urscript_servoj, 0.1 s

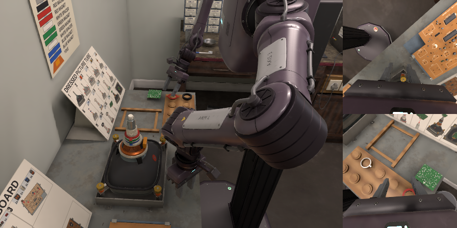R joints 29 84 -104 100 12 3 -124, 287 -377 86, 44 32 -84, 59 -80 0, 60. L joints 77 74 -126 125 -49 -29 -97, 254 282 160, 0 0 -100, 76 66 0, 38. Torso joints 881. Base. Camera 322 775 834, -3 -79 -61, -100 3 2
servoj([0.5083, 1.4710, -1.8167, 1.7501, 0.2138, 0.0496, -2.1645]) # right
rq_move(115) # right
servoj([1.3352, 1.2870, -2.1917, 2.1876, -0.8530, -0.5043, -1.6990]) # left
rq_move(167) # left
set_torso([0.881])
set_base([0.000, 0.000, 0.0000])

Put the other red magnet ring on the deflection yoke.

servoj([0.4332, 1.4419, -1.8399, 1.6446, 0.3458, 0.0645, -2.0438]) # right
servoj([1.3351, 1.2863, -2.1916, 2.1867, -0.8531, -0.5037, -1.6989]) # left
set_base([0.000, 0.000, -0.0003])
